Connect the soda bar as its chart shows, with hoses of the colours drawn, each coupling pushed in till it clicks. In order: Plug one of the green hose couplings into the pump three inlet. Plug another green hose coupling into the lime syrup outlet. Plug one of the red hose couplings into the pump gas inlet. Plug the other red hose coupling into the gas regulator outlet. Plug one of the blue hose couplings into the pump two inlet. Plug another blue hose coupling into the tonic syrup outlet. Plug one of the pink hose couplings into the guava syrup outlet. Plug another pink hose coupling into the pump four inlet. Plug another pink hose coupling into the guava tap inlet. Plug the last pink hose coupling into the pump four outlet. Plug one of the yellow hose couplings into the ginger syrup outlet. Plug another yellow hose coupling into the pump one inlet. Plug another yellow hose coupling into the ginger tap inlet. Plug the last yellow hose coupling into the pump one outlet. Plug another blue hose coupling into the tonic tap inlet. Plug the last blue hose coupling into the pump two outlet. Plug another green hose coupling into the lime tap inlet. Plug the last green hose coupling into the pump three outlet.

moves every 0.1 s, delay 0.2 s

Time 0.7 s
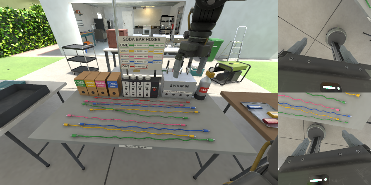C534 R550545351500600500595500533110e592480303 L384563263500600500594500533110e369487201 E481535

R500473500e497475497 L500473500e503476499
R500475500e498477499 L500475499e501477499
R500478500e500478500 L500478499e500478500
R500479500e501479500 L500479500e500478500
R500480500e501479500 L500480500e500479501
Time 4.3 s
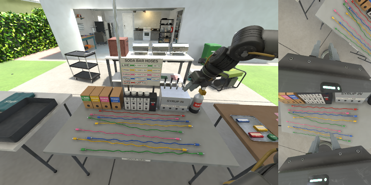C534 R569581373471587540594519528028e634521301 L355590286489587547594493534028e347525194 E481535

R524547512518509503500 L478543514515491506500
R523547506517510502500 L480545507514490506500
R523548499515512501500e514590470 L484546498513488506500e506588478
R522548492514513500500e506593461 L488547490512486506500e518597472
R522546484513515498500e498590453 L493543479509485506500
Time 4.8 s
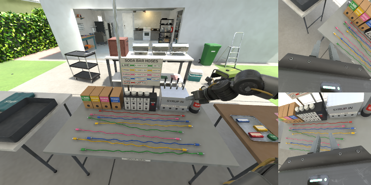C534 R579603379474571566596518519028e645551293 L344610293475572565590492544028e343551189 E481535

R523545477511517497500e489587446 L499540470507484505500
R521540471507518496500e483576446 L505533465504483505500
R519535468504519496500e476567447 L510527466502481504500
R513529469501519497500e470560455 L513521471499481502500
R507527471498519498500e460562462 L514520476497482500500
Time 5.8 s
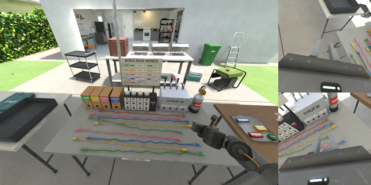C534 R593638358522560577594509466028e631615258 L348640271436562545554496584028e373613171 E481535

R503514482488509502500e493510508 L504510488494491493500e512520508
R503513482489509502500e486518500 L501508489496492493500
R502511485491507501500e486517497 L499508490496493493500
R502509489493505501500e490513497 L498507492497494495500
R501505494495503501500 L499504495498496497500
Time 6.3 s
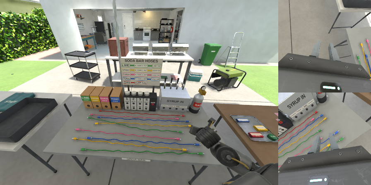C534 R593644350532572561587503451028e631615264 L350645265437572527539499592028e376618174 E481535

R501502498 L500501497
L500500499
hold
hold
B503500498
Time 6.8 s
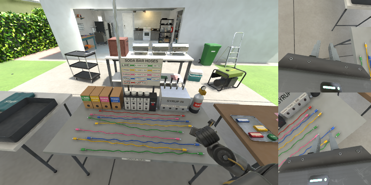C534 R594647347534577554584500446028e628619263 L350647262439577521533500594028e380622175 E481535

B512500491
B525500481
R500501503 B538499470
L499502507 B549498462
B557498456
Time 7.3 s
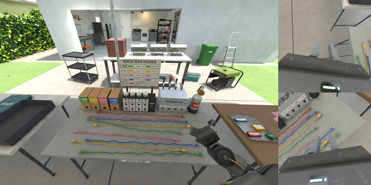C534 R593646347534576555584500446028e627619266 L350647263439576522533499594028e379622178 E481535

R500502502 B561498455
R501501500 B560497454
B557497456
B551498462
B540499472
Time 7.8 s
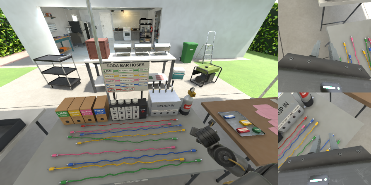C534 R594647346534577554584500446028e628618262 L351647262439577521533500594028e380622175 E481535

R500499498 B528499479
B514500489
R500498496 L501498494 B508500496
B515500496
R500499499 B528499491
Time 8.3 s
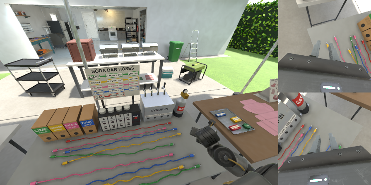C534 R594647346534577554584500446028e628618261 L350647262439577521533501594028e380622174 E481535

B541499486
B552499485
B559499484
B561499481
B560499481
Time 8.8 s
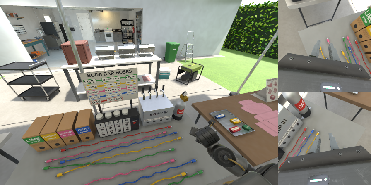C534 R594647346534577554584500446028e627619265 L350647262439576522533500594028e378622179 E481535

B556499482
B548499485
B538499488
B525500493
B512500498
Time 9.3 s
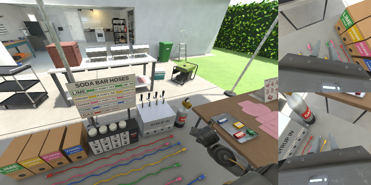C534 R594647346534577554584500446028e628618263 L350647262439577521533500594028e379622176 E481535

hold
hold
hold
hold
hold
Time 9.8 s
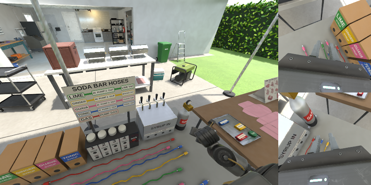C534 R594647347534577554584500446028e628619264 L350647263439576522533500594028e379622177 E481535

hold
hold
hold
hold
hold
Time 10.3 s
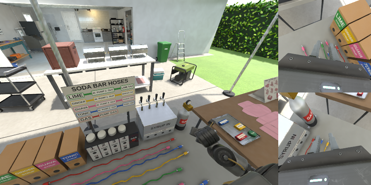C534 R594647346534577554584500446028e628619263 L350647262439576522533500594028e379622176 E481535

E507507
E528528
E554554
E571572
E568569
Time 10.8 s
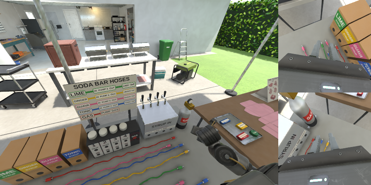C538 R601645341537577552581500441028e630617256 L352646272441576525539500592028e376621183 E484538

E546546
hold
hold
hold
hold
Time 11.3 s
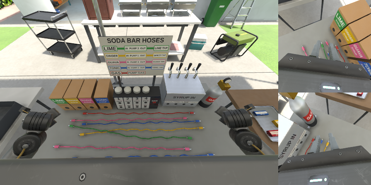C553 R627640314550577540563500422028e632612224 L369640313449576540562500579028e369615221 E500554

hold
hold
R493510496500503502500 L499509501499498499500
R486521492499507504500 L498519503499495498500
R480530489498510507500 L497529504499492496500
R477534488498512509500 L497535505498490495500
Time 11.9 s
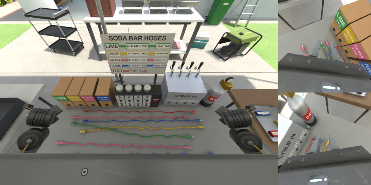C553 R625643313550578538560501420028e632612224 L369643314449577539561500579028e369616222 E500554

R475535488499514511500 L497538505498489494500
R476534488499515510500 L497537505499488494500
R476533487499515509500 L497536505499488494500
R476534487498516507500 L497537505499488495500
R476534488498517506500 L497536505498489495500
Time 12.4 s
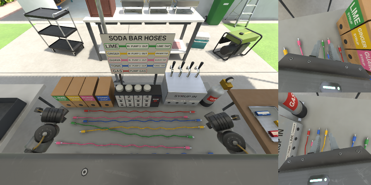C553 R612662306544587524536507407028e624620224 L367663316451583526542497591028e379625227 E500554

R476535488498517504500 L497534505498489494500
R475536487497517502500 L497534505497489494500
R476536487495516501500 L498534505497489495500
R477533488495515501500 L498531504497490496500
R480528489497512501500 L498526504497492496500
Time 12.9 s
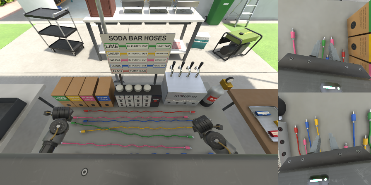C553 R601678300544590508509505401028e619624229 L366679319455588514525498597028e388631233 E500554

R485520491498508501500 L498518503498495497500
R490514494499505502500 L499512501499497499500
R495507497 L500506500
hold
hold
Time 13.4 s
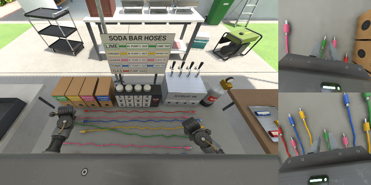C553 R593690295542591497493500400028e611630232 L365690320458591506514501599028e395635241 E500554

hold
R499510500500500501500 L500509500501500499500
R499519500500499502500 L500518501501500498500
R499523500 L501523501
R500521501 L500520501
R500518501 L500517500
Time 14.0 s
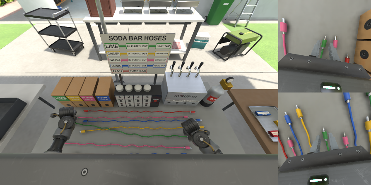C553 R593694295541591497493500400028e609631231 L365694320459591506514499599028e398636241 E500554

R500513501 L500513500
R500507500 L501508500
R500504500 L501504500
L500501500
hold
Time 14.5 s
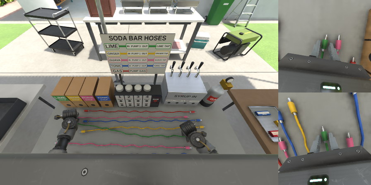C553 R593702296540591497494500400028e607632231 L365702321460591506514499599028e402637243 E500554

hold
R500500500500500500472 L500500500500500500472
hold
hold
hold
hold
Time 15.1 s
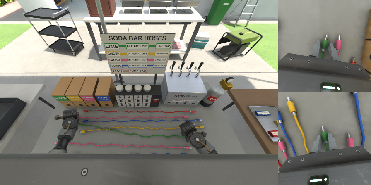C553 R593703296540591497494500400017e606632231 L365702321459591507514499599027e402637243 E500554

hold
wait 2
R497486500 L503489499
R493473500501498501500 L505478499500501500500
R490467502504492502500 L505475499500507502500
R486470503506486503500 L503479500501513503500
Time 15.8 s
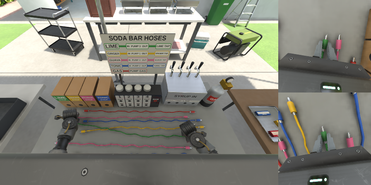C554 R592699296540592498494500400016e608631231 L366699320459591507514499599016e400637241 E500554

R484475505507483504500 L500484500501516504500
R481482507508483506500 L499487502501517505500
R476489510508483507500 L498490503501517506500
R471493513507483507500 L497492503501517506500
R464496516506483506500 L497494502501516506500
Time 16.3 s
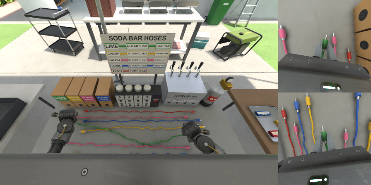C553 R584686298532593518519512403016e616626229 L366690321456588518538500593016e394634234 E500554

R458497519505482505500 L497495502501516506500
R455499519504481505500 L496496503500516506500
R456499519504481505500 L496496503500516506500
R455500517504481504500 L496496503499516506500e485491491
R457499517505481503500 L496496502499516506500
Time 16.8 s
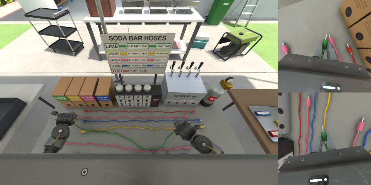C554 R564685307514593534547524415016e611630235 L365687322454583532563505578016e389631227 E500554

R457500516504481503500 L495497503499516506500
R457500517504481502500 L495498503499516506500
R455500516504481502500 L494497504498517507500
R457499517505481501500e485504524 L494498504498516506500
R456500515504481501500e482505523 L493498504498516506500
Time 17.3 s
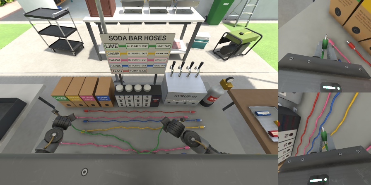C553 R542684316497590543571532437016e605633247 L362686324456578543581514557016e381626224 E500554

R457499517505481500500e481504524 L491498505497516506500
R455500516504481500500e476506521 L489498507496516505500
R453500517504481500500e474504524 L485498509494515504500
R452499519504481499500 L481499512492512502500
R451501519504481498500 L478502516490510499500
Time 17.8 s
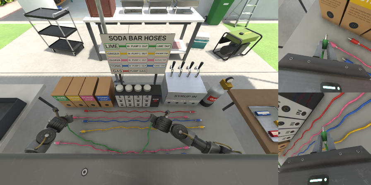C553 R521684323483587546586536464016e596635257 L358685326460577551591525533016e374621224 E500554

R454505522502484494500 L478508522488508497500
R460510526501488489500 L481514526487508496500
R473516528500491489500 L488516525490509497500
R486521527499492492500 L495515519494509499500
R496518520499495496500 L499512513498507501500
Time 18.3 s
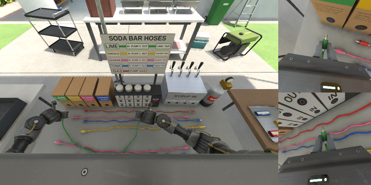C553 R496687336479587544596526495016e574634276 L347689337471586542596527509016e369618245 E500554

R500512512 L501508509
R502506506
L501500502500500500500
hold
hold
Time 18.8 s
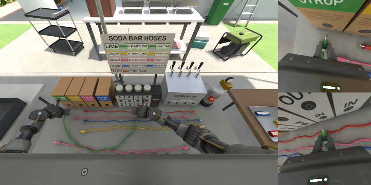C553 R494695344481589542598521500016e569633280 L347694343474588541596528501016e370618251 E500554

hold
hold
hold
hold
hold
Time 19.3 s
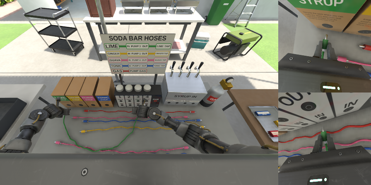C553 R494694344481589542598521500016e569633280 L347694343475588541596528501016e371618251 E500554

hold
R503500505499499500500e500498505 L498500506
R506501510497499499500 L497499512
R506501513 L498499514499500500500
R502501512 L499500512
R501500510 L500499510
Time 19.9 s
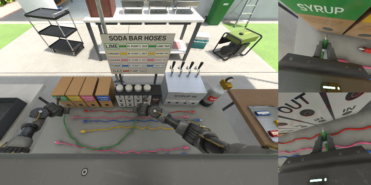C553 R495695347481590540598520501016e569632282 L346693346475588541596528501016e371618254 E500554

R500499510 L500499510
R501499514501500501500 L501499515501500500500
R501499520 L501499520
R500499521501501501500 L500500521
R500499517 L500500516502500500500
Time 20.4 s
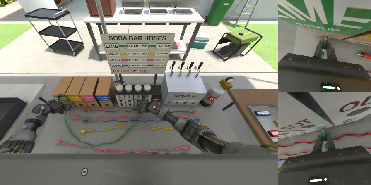C553 R496695354481590540598521501016e565630287 L346693353475588540596528501016e373617263 E500554

R501500516 L501500515
R501499512502501500500
L501500511
hold
hold
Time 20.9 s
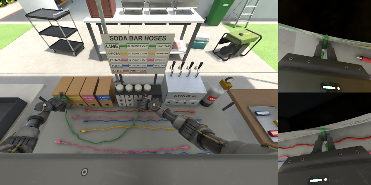C553 R496695356481590539598520501016e565630288 L346694355474588540596528501016e374617266 E500554

R500499507 L500500507
R500499502501500500500 L500500503501500500500
R500499499 L499500500
R500499497 L499500497500500500500
hold
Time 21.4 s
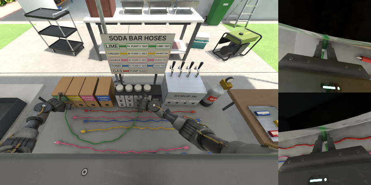C553 R496695354481590539598520501016e565630286 L346693353474588539596528501016e373617263 E500554

R500499498500500500512 L500500499500500500512
L499500499
hold
R500500499
hold
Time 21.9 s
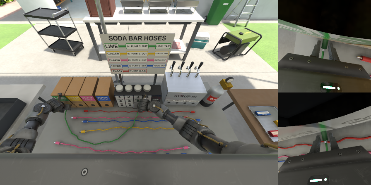C553 R495695353481590539598521501028e565630285 L345694352474588540596528501028e373617262 E500554

hold
R501500500 L501500501
hold
L501500500
hold
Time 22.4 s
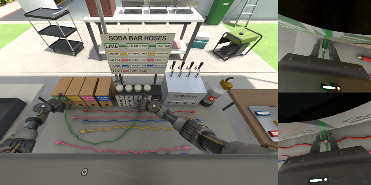C553 R495695353481590539598521501028e565630285 L345694353474588540596528501028e373617262 E500554

R501495495 L502495495
R503487486 L504487487
R510478477502502502500 L506482480502497499500
R519472471504505507500e537510473 L508481478506491499500
R532475474505508509500 L511483481508486498500
R545484485505510507500 L514487486509484498500
